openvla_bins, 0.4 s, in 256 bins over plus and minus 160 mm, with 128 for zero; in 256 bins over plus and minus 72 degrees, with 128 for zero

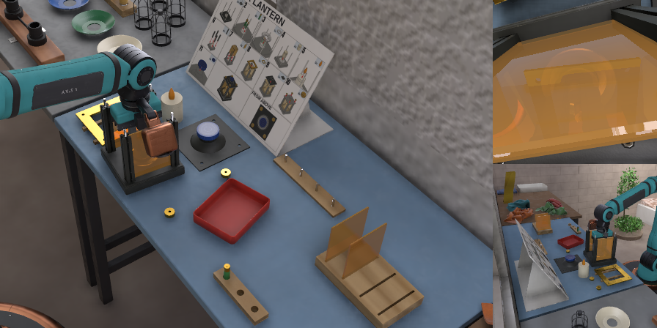R -261 -55 1767, -4 71 70, 86 -33 38, 12. Base. Camera 2105, 4 -71 -70

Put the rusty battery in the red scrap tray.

130 101 102 128 128 128 0 128 128 128
